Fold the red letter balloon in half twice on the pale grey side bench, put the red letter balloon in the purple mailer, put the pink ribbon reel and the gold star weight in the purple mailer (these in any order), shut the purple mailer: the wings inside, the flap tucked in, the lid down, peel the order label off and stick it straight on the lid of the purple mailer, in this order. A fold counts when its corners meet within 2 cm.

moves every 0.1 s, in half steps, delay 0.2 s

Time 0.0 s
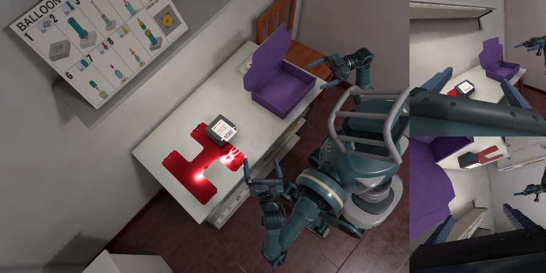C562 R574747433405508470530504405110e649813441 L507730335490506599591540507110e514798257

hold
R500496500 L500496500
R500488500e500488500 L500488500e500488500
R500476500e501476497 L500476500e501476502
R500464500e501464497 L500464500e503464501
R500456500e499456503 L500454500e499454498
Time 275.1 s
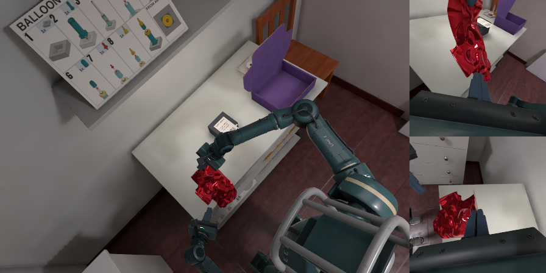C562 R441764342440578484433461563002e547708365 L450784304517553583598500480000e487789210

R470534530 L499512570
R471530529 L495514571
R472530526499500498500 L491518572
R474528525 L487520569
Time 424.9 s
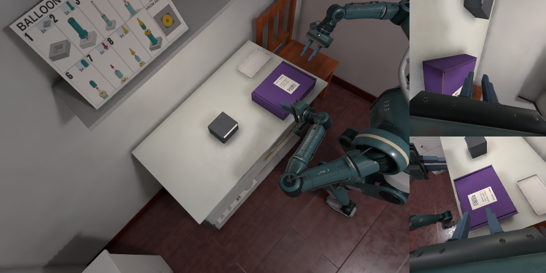C562 R573761473448577462440500580035e675733496 L536772415436540565472409529028e536755312

L460490455478518481518
L468492464482516483500
L475494474487512487500
L487498485493506493500
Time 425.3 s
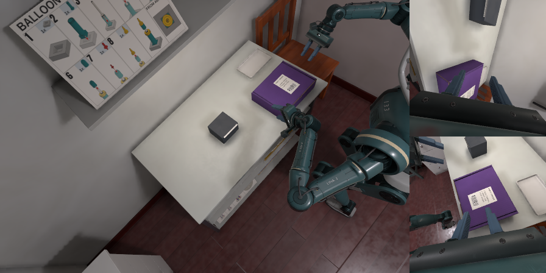C562 R573761473448577462440500580035e675733496 L528770406451559564465419547060e542745297

L497500495
hold
hold
hold
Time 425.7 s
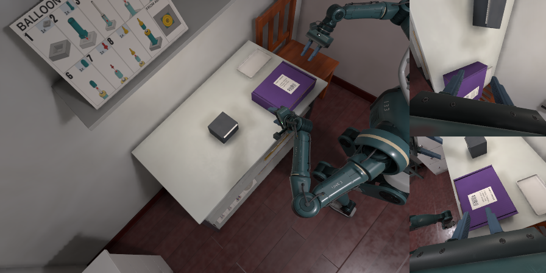C562 R573761473448577462440500580035e675733496 L526770403456564563463423552060e543743295

hold
hold
hold
hold
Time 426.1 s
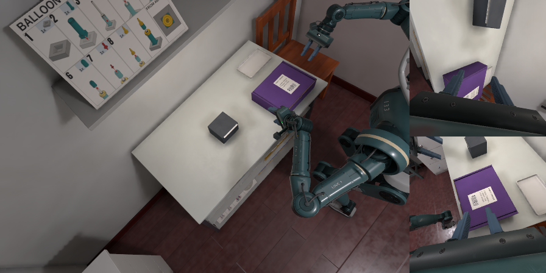C562 R573761473448577462440500580035e675733496 L526770403456564563463423552060e543743295

hold
hold
hold
hold
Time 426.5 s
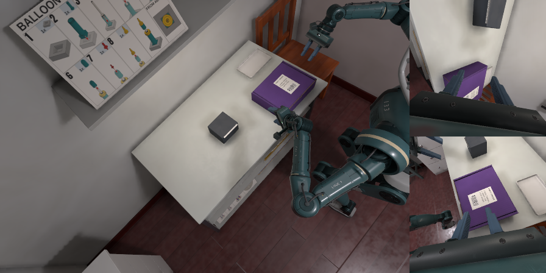C562 R573761473448577462440500580035e675733496 L526770404456564563463423552060e543743295

done
